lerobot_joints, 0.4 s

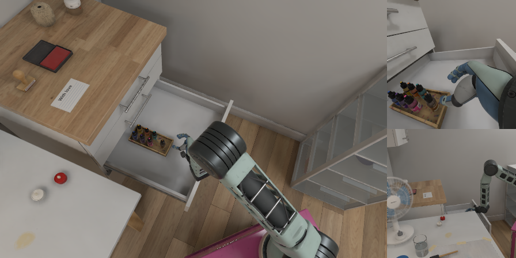R joints -33 53 -11 127 21 -58 75, 857 133 561, 59 55 -59, 69 -72 1, 41, tips 13 13 105, 20 66 105, 6 66 106, -8 34 55, -18 33 50. Camera 428 324 1631, 39 -24 -89, -37 -92 9
{"j1.pos": -32.7, "j2.pos": 52.8, "j3.pos": -11.2, "j4.pos": 127.1, "j5.pos": 20.9, "j6.pos": -58.5, "j7.pos": 74.7, "grip.pos": 50, "thumb_x.pos": 12.5, "thumb_y.pos": 12.7, "thumb_z.pos": 104.6, "index_x.pos": 19.8, "index_y.pos": 65.8, "index_z.pos": 105.4, "middle_x.pos": 5.7, "middle_y.pos": 66.0, "middle_z.pos": 105.5, "ring_x.pos": -8.0, "ring_y.pos": 33.9, "ring_z.pos": 55.3, "little_x.pos": -18.2, "little_y.pos": 33.2, "little_z.pos": 49.7}

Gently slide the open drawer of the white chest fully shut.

{"j1.pos": -24.9, "j2.pos": 47.1, "j3.pos": -15.0, "j4.pos": 135.0, "j5.pos": 7.6, "j6.pos": -61.0, "j7.pos": 78.1, "grip.pos": 51, "thumb_x.pos": 12.4, "thumb_y.pos": 12.8, "thumb_z.pos": 104.6, "index_x.pos": 19.7, "index_y.pos": 66.4, "index_z.pos": 105.4, "middle_x.pos": 5.6, "middle_y.pos": 66.9, "middle_z.pos": 105.5, "ring_x.pos": -8.1, "ring_y.pos": 33.9, "ring_z.pos": 55.1, "little_x.pos": -17.9, "little_y.pos": 33.2, "little_z.pos": 48.8}
